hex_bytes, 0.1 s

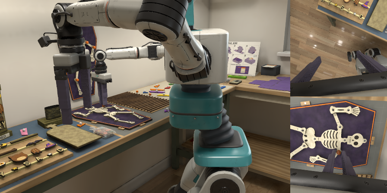R -246 432 1474, 0 100 0, -68 0 74, 21. L -196 241 743, 0 100 0, 18 0 98, 128. Base. Camera 478, -1 27 96, 100 4 0

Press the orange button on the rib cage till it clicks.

8057FD7F7800800800D63800800800800800800000800800800
